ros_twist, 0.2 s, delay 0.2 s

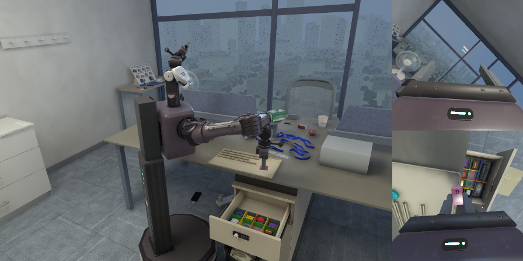R 471 -274 389, 1 0 -100, -65 -76 0, 25. L 295 441 999, 56 77 30, 46 -60 65, 110. Base. Camera -390 -1376 1179, 35 86 -38, 92 -40 -5

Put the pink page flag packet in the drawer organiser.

right_twist: {linear: {x: -0.119, y: -0.090, z: -0.176}, angular: {x: -0.01, y: 0.03, z: -0.16}}
right_gripper: {position: 0.023}
left_twist: {linear: {x: 0.000, y: -0.003, z: 0.001}, angular: {x: 0.00, y: 0.00, z: 0.00}}
left_gripper: {position: 0.110}
cmd_vel: {linear: {x: 0.000, y: 0.000}, angular: {z: 0.00}}
